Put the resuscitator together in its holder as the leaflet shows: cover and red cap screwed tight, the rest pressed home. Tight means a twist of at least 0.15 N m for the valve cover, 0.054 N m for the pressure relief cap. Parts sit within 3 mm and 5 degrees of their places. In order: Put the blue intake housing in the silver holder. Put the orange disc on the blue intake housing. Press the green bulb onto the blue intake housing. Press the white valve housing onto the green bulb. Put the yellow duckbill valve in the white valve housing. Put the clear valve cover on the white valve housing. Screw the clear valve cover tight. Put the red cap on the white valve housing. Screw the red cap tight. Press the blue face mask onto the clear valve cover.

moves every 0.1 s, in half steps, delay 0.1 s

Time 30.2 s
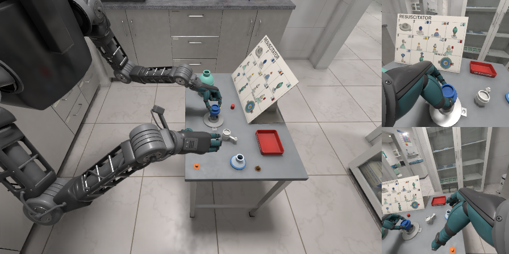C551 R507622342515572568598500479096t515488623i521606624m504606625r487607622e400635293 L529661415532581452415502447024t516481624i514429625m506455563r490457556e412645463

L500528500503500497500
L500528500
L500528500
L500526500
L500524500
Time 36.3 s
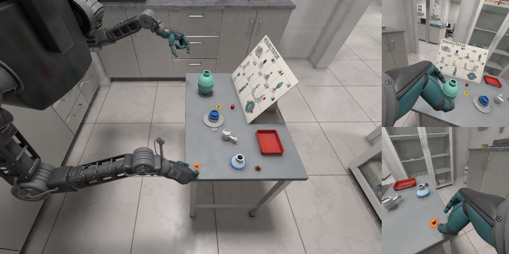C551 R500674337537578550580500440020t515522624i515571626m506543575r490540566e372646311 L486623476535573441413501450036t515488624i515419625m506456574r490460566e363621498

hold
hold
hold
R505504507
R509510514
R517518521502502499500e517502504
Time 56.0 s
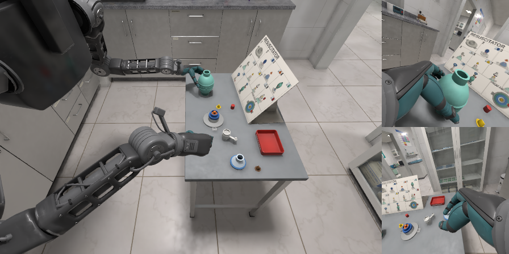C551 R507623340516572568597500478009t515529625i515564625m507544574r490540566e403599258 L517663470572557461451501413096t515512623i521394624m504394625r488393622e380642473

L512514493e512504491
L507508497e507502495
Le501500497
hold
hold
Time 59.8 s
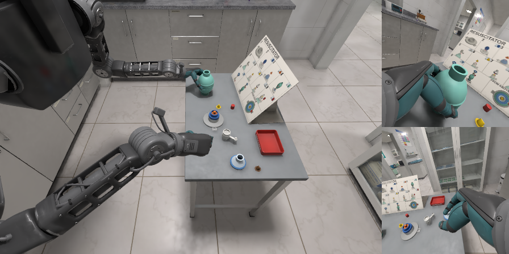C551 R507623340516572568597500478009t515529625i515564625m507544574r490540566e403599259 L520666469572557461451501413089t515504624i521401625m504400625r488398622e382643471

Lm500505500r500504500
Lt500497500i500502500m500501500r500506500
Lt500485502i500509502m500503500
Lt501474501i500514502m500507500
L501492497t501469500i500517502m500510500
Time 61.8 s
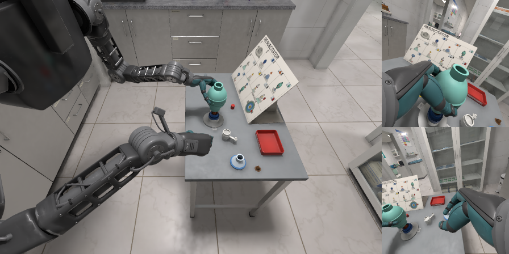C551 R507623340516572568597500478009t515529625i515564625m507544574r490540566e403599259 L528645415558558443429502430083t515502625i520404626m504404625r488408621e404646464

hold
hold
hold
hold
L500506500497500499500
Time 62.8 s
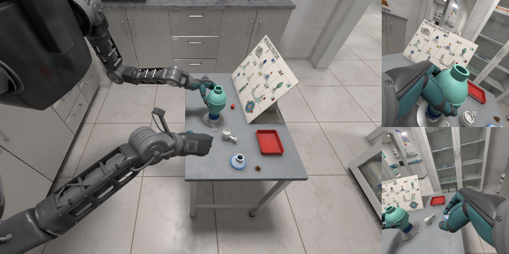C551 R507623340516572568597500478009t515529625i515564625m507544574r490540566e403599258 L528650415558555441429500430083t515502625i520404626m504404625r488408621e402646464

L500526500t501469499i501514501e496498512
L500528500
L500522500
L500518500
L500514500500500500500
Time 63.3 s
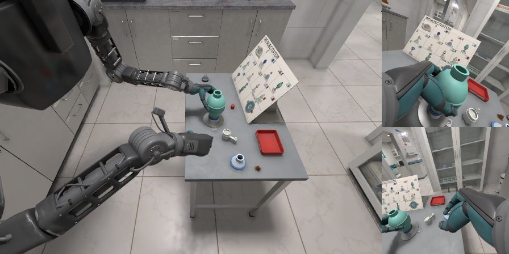C551 R507623340516572568597500478009t515529625i515564625m507544574r490540566e403599258 L528655415559555441429500430083t516502625i521404626m504404625r488408621e401646465

L500514500r499502501
hold
hold
L499504498t497470499m499511500r500503500
L497498499
L499494498
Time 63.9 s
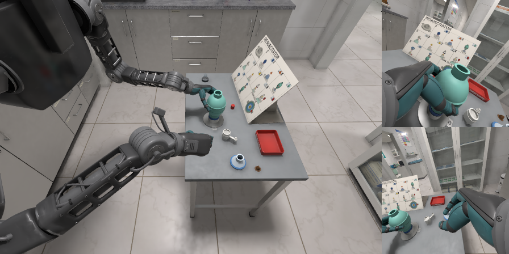C551 R507623340516571568597500478009t515529625i515564625m507544574r490540566e403599259 L528656415559555441429500430083t517502625i521403626m504404625r487409622e401646465

L499490498
L502490499
hold
hold
hold
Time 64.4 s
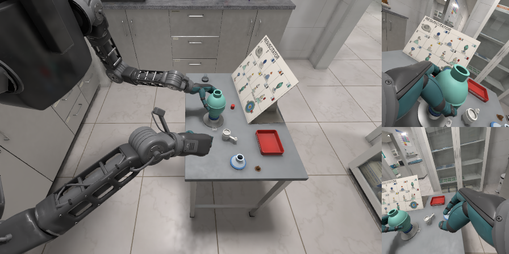C551 R507623340516572568597500478009t515529625i515564625m507544574r490540566e403599258 L528654415558555441429500430083t514502624i521403626m504404625r487408622e401646465

L500500500
L500504500r502504500
L500506500
L500506500t500477501i500512502m500509500r501503500
Lt500492501i500504501m500503500r500501500
Lt500501500i500499500m500499500r499499500
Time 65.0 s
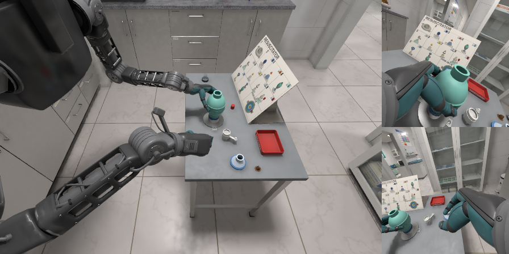C551 R507623340516572568597500478009t515529625i515564625m507544574r490540566e403599258 L528655415558555441429500430084t514503624i521403626m504404625r487408622e401646465

Lt500503500i500496500m500497500r499497500
Lt500504500i500494499m500495500r500495500
Lt500509498i500492498m500490500r500487500
Lt501507499i500495499m500492500
Lm500496500r501492500
hold
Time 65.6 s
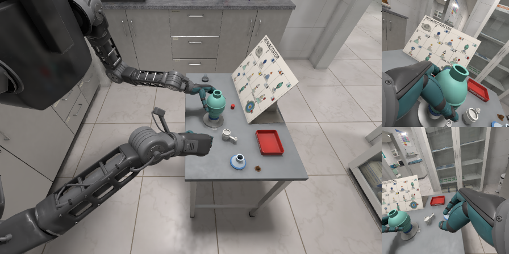C551 R507623340516572568597500478009t515529625i515564625m507544574r490540566e403599258 L528655415558555441429500430096t514512623i521394624m504394625r487396622e401646465

hold
L498500501
L493496505
L486488514
L474476527
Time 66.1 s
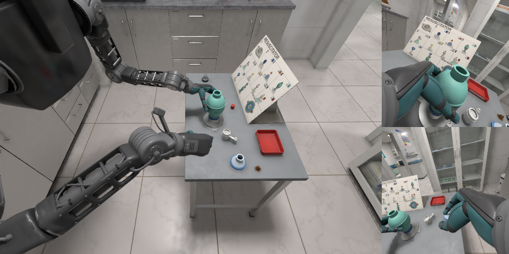C551 R507623340516572568597500478009t515529625i515564625m507544574r490540566e403599258 L527654416558555441429500430096t515513623i521396625m504394625r488393622e400646466

L463466538e471490543
L459460544e468486551
L460460541
L469470531
L479482519
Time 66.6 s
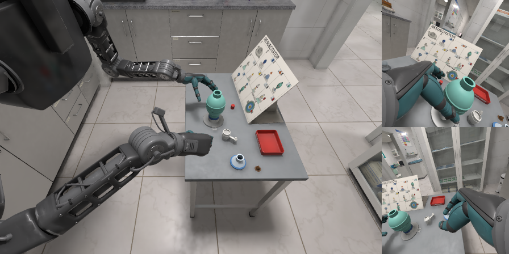C551 R507623340516571568597500478009t515529625i515564625m507544574r490540566e403599258 L518645426558555441429500430096t515513623i521396625m504394625r488393622e392643476

L491492510
hold
hold
hold
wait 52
R507508506500498500500t500498500i499502500 L494496511500502500500
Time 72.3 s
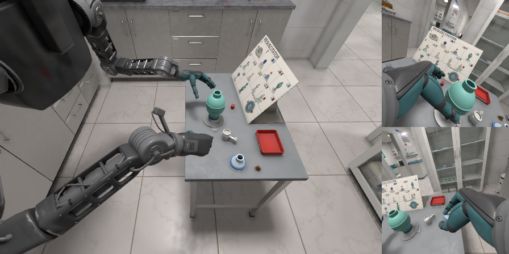C551 R507623340516572568597500478009t515529625i515564625m507544574r490540566e403599258 L517644427558555441429500430096t515513623i521396625m504394625r488393622e391642477

R515520516t500486500i499514500 L486492525503504501500
R529538532500496500500t500485500i500516500 L474488549505506502500
R542556542500494500500 L464482569507508506500
R555572554500494500500 L454476593507512508500e460430609
R562582562502494499500 L450468605509514507500e454406620
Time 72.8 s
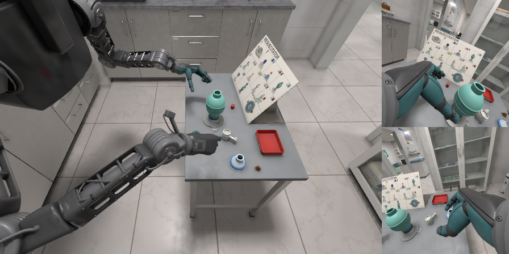C551 R515634348513571569598500482032t515514625i515580625m507544574r490540566e412605266 L509641440553560440425500434096t515513623i521396625m504394625r488393622e385634493

R566588567502492499500 L448462610509514507500e447388614
R568588566500492500500 L449458607509514507500e442380595
R569586563499492498500 L446452600509516507500e437380571
R567584564499494498500 L445444592511516506500e429410533
R558576557499494498500 L446444576508512505500e430452497
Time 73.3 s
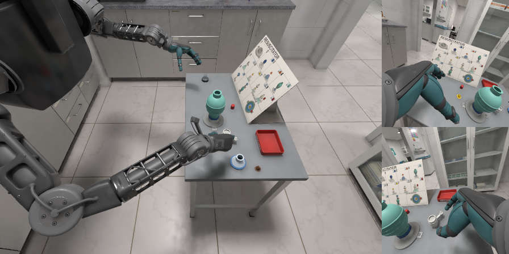C551 R533656365508571570599500489033t515514625i515580625m507544574r490540566e427612287 L495630466540568439416501445096t515513623i521396625m504394625r488393622e369606514

R550564547500496500500 L450452560508510505500e439486476
R537546531500498500500 L461466538506508504500e457506471
R526530522499498498500 L475478525e475516473
R512514510 L487488511500502500500e489514483
R505506502 Le498506494
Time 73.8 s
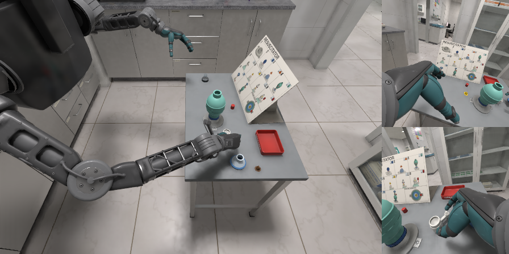C551 R541666373506571570600499492033t515514625i515580625m507544574r490540566e435613300 L486622476535572440413501450096t515513623i521396625m504394625r488393622e360605509

L500500500
hold
hold
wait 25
R501504508501500502500
R500510517
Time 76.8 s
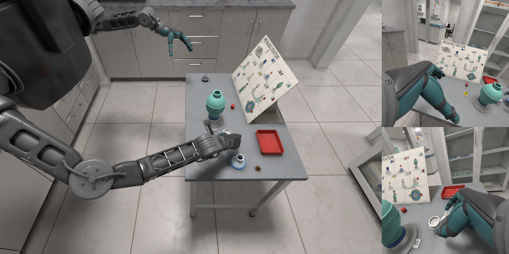C551 R541667373507571570600499492033t515514625i515580625m507544574r490540566e435613302 L486622476535572440413501450096t515513623i521396625m504394625r488393622e359606509

R500518528
R501524532
R501526532
R504524526
R503518518
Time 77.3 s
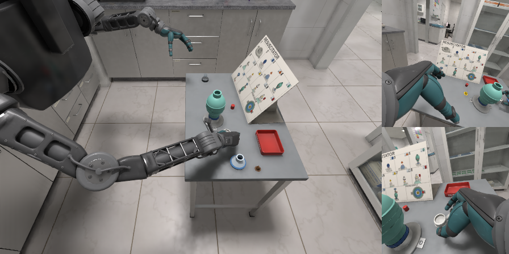C551 R542672380506571570600500492033t515514625i515580625m507544574r490540566e437615309 L486622476535572440413501450096t515513623i521396625m504394625r488393622e359606509

R502512510
hold
hold
R500500500
hold
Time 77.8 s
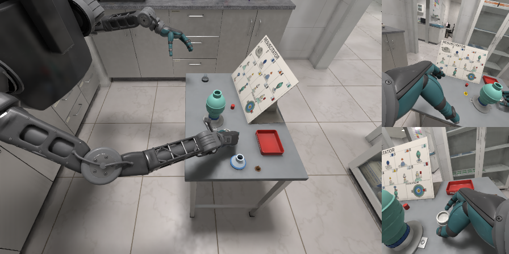C551 R542674381506571570600500492033t515514625i515580625m507544574r490540566e437615311 L486622476535572440413501450096t515513623i521396625m504394625r488393622e359606509

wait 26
Rt500507500i500495500
hold
Ri500495500
Rt500505500i500495500
Rt500504500i500495500
Rt500504500i500495500
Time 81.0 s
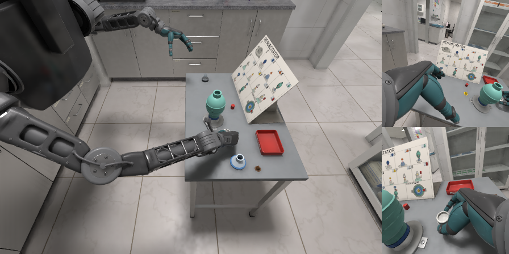C551 R542674381506571570600500492023t515521625i515574625m507544574r490540566e437615311 L486622476535572440413501450096t515513623i521396625m504394625r488393622e359606509

Rt500505500i500495500
Rt500502499i500498499
Rt501511497i501490497m500500499r500500498
Rt501519495i502482495m500500497r500500497
Rt502523493i503478494
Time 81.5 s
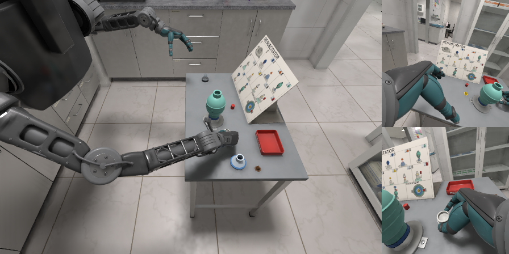C551 R542674381506571570600500492018t515524624i515570625m507544574r490540566e437615311 L486622476535572440413501450096t515513623i521396625m504394625r488393622e359606509

Rm500500497r500500497
Rm500500497r500500497
Rm500500497
Rt502521494i503478493m500500497r500500497
hold
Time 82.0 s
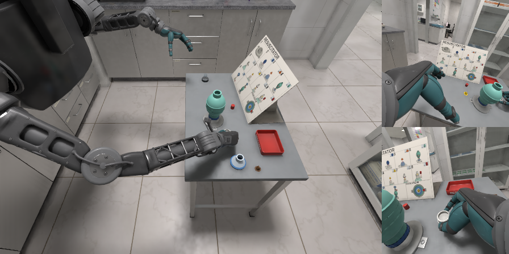C551 R542674381506571570600500492015t515526624i515570625m507544568r490540560e437615311 L486622476535572440413501450096t515513623i521396625m504394625r488393622e359606509

Rm500500497r500501497
hold
Rm500500497r500501498
R500496500
R500484500
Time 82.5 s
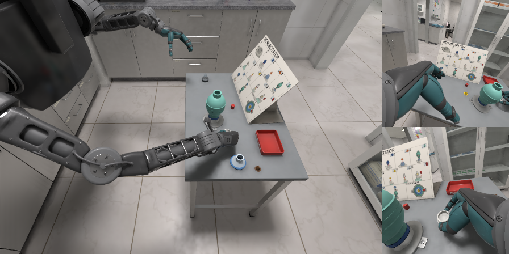C551 R542674382506571570600500492015t515526624i516570625m507544564r490541557e437615311 L486622476535572440413501450096t515513623i521396625m504394625r488393622e359606509

R499466503500504500500m500501499r500502499
R496444506500506500500e501486470
R492424512498512501500
R489406517498520501500
R488396524501530502500
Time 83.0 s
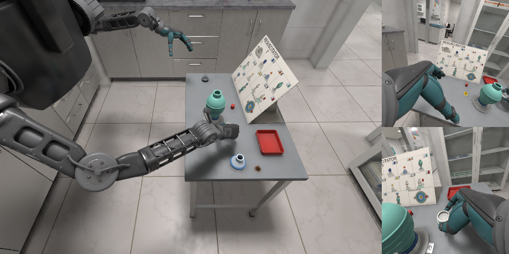C551 R540658384511571569599500484016t515526624i516570625m507545563r490543556e436614305 L486622476535572440413501450096t515513623i521396625m504394625r488393622e359606508

R482388532501544502500
R479382540500558500500
R474382551501568497500e508516572
R470390561502570499500e522500597
R466408573500564500500e534476607
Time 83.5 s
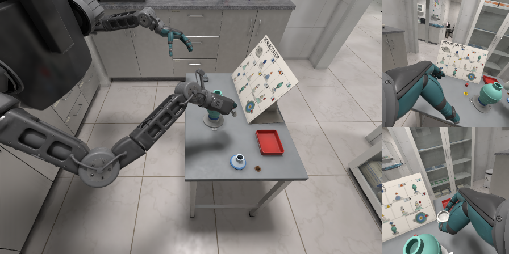C551 R537633393539571559583501444016t515526624i516570625m507545563r490543556e435618312 L486622476535572440413501450096t515513623i521396625m504394625r488393622e359606508

R462430581500558500500e544448603
R464460578498544501500e543436584
R468484568498532501500e533442569
R477504547498518501500e520462546
R485510529498510501500e509478529
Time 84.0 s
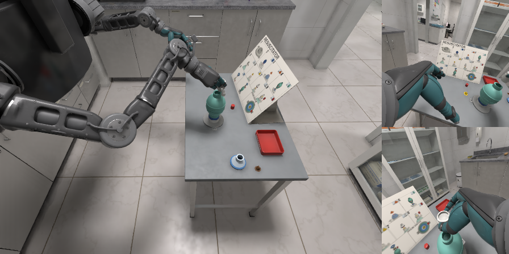C551 R529620410559571539554501416016t515526624i516570625m507545563r490543556e444607334 L486622476535572440413501450096t515513623i521396625m504394625r488393622e359606509

R494510513t503521494e502490512
hold
R500500500
hold
hold
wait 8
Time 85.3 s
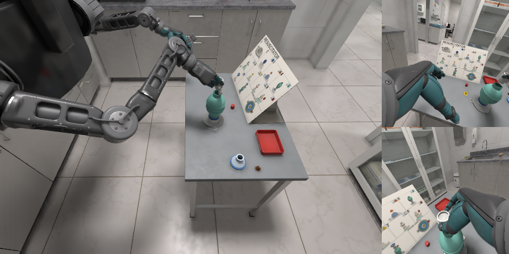C551 R528622412560571537552501415016t515526624i516569625m507545563r490543556e445604338 L486622476535572440413501450096t515513623i521396625m504394625r488393622e359606508

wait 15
R501506502499502503500
R501512502495504504500e505486509
R501518502494506507500e508480510
R501522502494504507500e507484512
R501526502495504504500e504490509
R501526502e503492503
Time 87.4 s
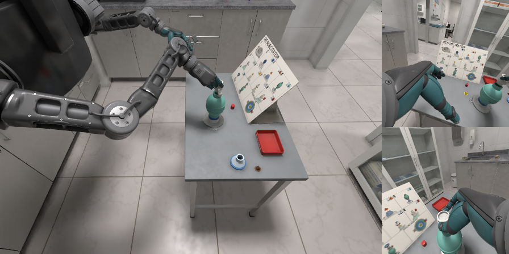C551 R528626412558575532549499413016t515526624i516569625m507545563r490543556e446601340 L486622476535572440413501450096t515513623i521396625m504394625r488393622e359606508

R500524500e504494499
R500522500e502496495
R500518500e503494497
R500514500e503492497
R499514498e505490496
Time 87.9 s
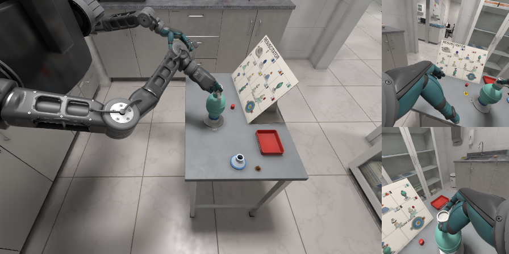C551 R528631413558575531548499412016t516526624i516569625m507545563r490543556e447599340 L486622476535572440413501450096t515513623i521396625m504394625r488393622e359606509

R499514498e505490496
hold
hold
R497510499
R497506499e504492499
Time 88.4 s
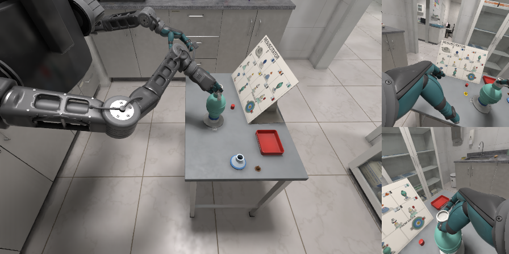C551 R528631412559575531548498413016t517526624i516569625m507545563r490543556e448598339 L486622476535572440413501450096t515513623i521396625m504394625r488393622e359606508

R498500501e506484498
R500496500e507482497
R500494500e506486498
R500492500
hold
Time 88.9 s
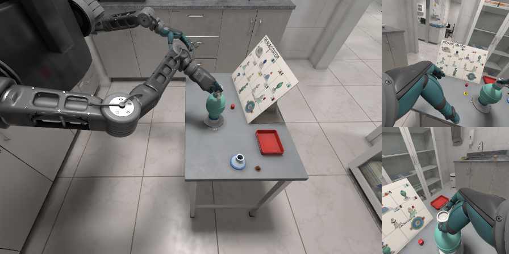C551 R528630412558575531548499412016t515526624i516569625m507545563r490543556e450594338 L486622476535572440413501450096t515513623i521396625m504394625r488393622e359606509

hold
hold
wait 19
Rt504522494i502479494
hold
hold
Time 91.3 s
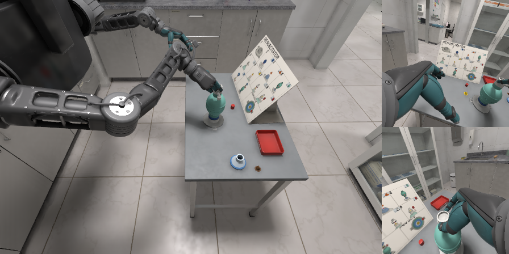C551 R528630412558575531548499412016t516526624i515569625m507545563r490543556e450594339 L486622476535572440413501450096t515513623i521396625m504394625r488393622e359606509

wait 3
R500500500
R500502500
R500504500
R500506500t502516496i503484496
Rt501506499i501494499
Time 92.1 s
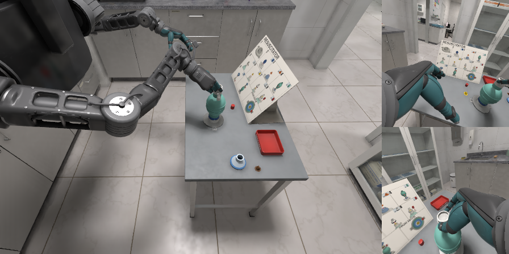C551 R528631412558575531548499412016t516526624i515569625m507545563r490543556e450595339 L486622476535572440413501450096t515513623i521396625m504394625r488393622e359606509

Rt500499500i500501500
Rt499497500i499503500
Rt500495500i500505500
Rt500490500i500509500m500499505r500498504
Rt499492500m500498507r500497506
